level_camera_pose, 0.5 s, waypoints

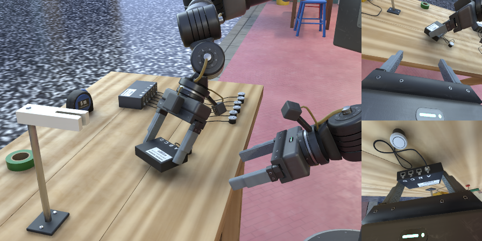R -39 422 763, -46 81 -37, 64 1 -77, 94. L 112 404 653, -83 49 26, 30 0 95, 92. Camera 467, 0 42 91, 100 1 0
R490605441454581463564501423094 L528601413417549526530500595092

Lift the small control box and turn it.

R501605433470581450586500448084
